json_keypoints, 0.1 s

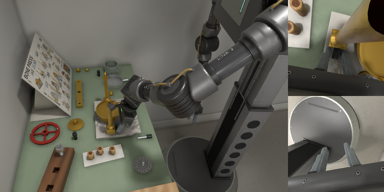R 83 -172 523, 3 24 -97, 47 -86 -19, 40. L 550 139 803, 37 6 -93, 18 -98 0, 28. Base. Camera 491 785 1572, -6 -75 -66, -100 3 6
{"right": {"points": [79.7, -200.3, 639.3, 69.1, -146.4, 528.5, 97.4, -197.7, 516.9]}, "left": {"points": [505.3, 130.9, 914.2, 553.9, 115.0, 803.1, 545.5, 162.3, 803.0]}, "base": [0.0, 0.0, 0.000]}

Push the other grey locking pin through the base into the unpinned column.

{"right": {"points": [79.7, -200.4, 639.2, 69.2, -146.5, 528.4, 97.4, -197.9, 516.9]}, "left": {"points": [500.9, 130.6, 923.1, 549.6, 114.7, 811.9, 541.1, 161.9, 811.9]}, "base": [-0.3, 0.0, 0.000]}
